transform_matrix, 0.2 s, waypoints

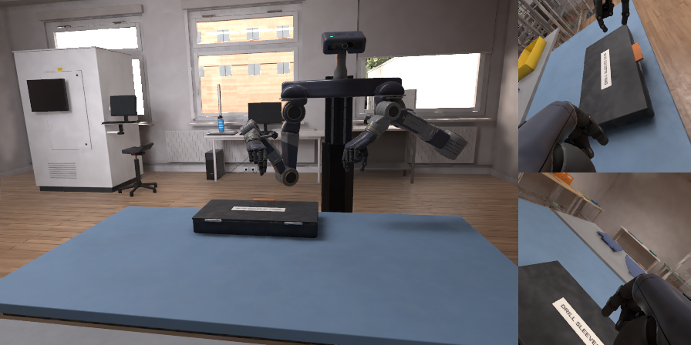R 367 -308 184, 35 14 -93, 86 35 38, 28, tips 15 17 124, 15 76 126, 6 43 74, -10 40 66, -21 39 60. L 392 43 202, 0 0 -100, -34 94 0, 25, tips 15 -19 124, 15 -75 126, 6 -43 74, -10 -40 66, -21 -39 60. Base. Camera 1700 -75 470, -96 -18 -21, -18 98 -3
right matrix: -0.372 0.860 0.350 0.367 0.928 0.346 0.138 -0.308 -0.002 0.377 -0.926 0.184; gripper: 0.028; thumb: 0.015 0.017 0.124; index: 0.015 0.076 0.126; middle: 0.006 0.043 0.074; ring: -0.010 0.040 0.066; little: -0.021 0.039 0.060
left matrix: -0.941 -0.337 0.004 0.392 -0.337 0.941 0.000 0.043 -0.004 -0.001 -1.000 0.202; gripper: 0.025; thumb: 0.015 -0.019 0.124; index: 0.015 -0.075 0.126; middle: 0.006 -0.043 0.074; ring: -0.010 -0.040 0.066; little: -0.021 -0.039 0.060
base: 0.000 0.000 0.000

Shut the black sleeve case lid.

done
